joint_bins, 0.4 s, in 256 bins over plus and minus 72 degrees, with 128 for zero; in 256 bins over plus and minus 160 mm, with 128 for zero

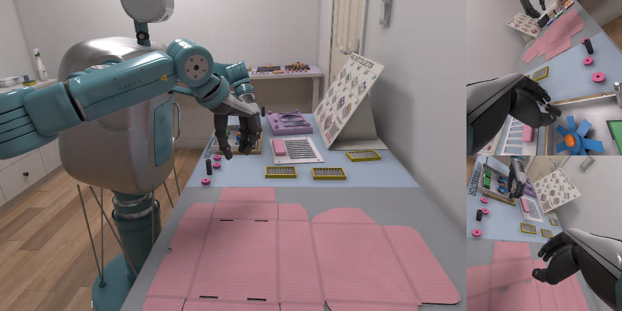R joints 98 93 -68 124 108 -67 -16, 431 -340 162, 0 0 -100, 69 73 0, 27, tips 15 26 124, 24 68 125, 7 68 125. L joints 82 42 -74 132 60 -66 29, 431 47 57, 2 -3 -100, -51 86 -4, 26, tips 15 -27 125, 24 -67 126, 6 -68 126. Torso joints 169. Base. Camera 513 -970 418, -13 91 -39, 99 11 -6

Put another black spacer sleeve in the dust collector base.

120 124 122 105 139 127 88 76 128 128 128 128 128 128 128 128 128 141 135 141 131 154 119 124 70 128 128 128 128 128 128 128 128 128 128 128 128 128
